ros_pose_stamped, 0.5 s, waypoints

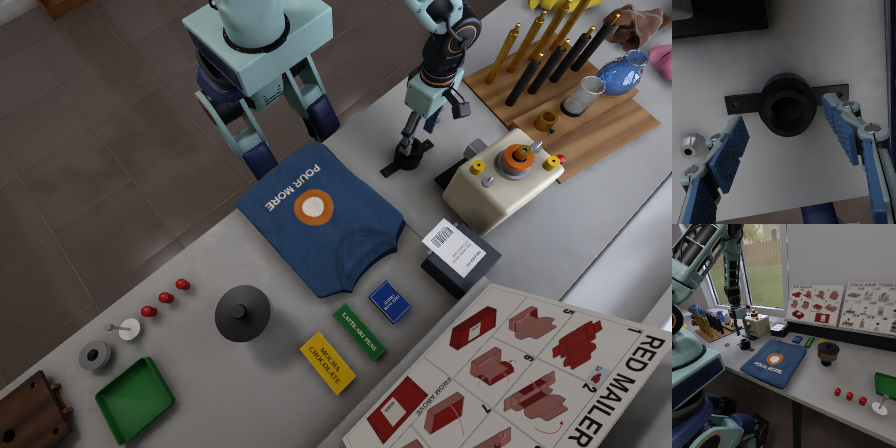R 421 136 106, 1 -1 -100, 3 -100 1, 75. Base. Camera 651 -308 759, -29 22 -93, 68 73 -4
pose: {position: {x: 0.4207, y: 0.1357, z: 0.1057}, orientation: {x: 1.000, y: 0.017, z: 0.006, w: 0.004}}
gripper: {position: 0.0752}
base: {forward: 0.0000, left: 0.0000, turn_left: 0.000}

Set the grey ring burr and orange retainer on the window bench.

pose: {position: {x: 0.4912, y: 0.1549, z: 0.2019}, orientation: {x: 0.918, y: -0.397, z: 0.006, w: 0.002}}
